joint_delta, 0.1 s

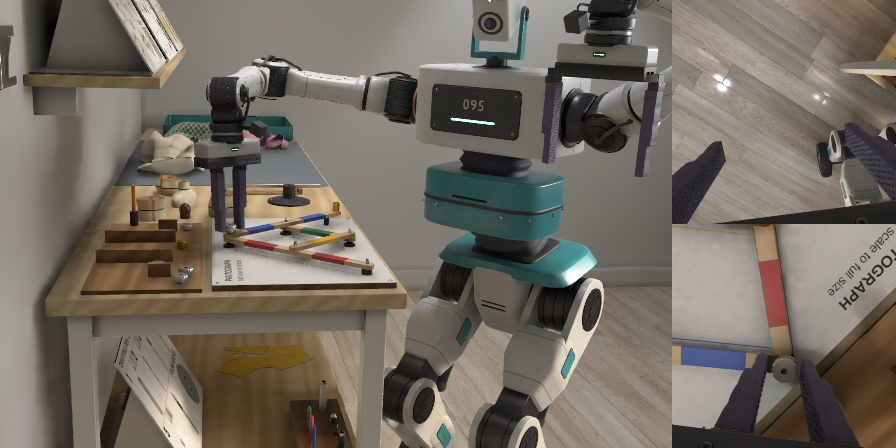R joints 103 56 -103 90 -81 85 -52, 499 -328 59, 1 5 -100, 100 -10 0, 35. L joints -33 125 54 89 119 -105 27, 426 370 273, 0 0 -100, 0 -100 0, 128. Torso joints 216. Base. Camera 1542 821 452, -74 -62 -24, -65 76 3

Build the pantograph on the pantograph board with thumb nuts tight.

R504481493498484516516500 L500500500501500500501500 B500500500
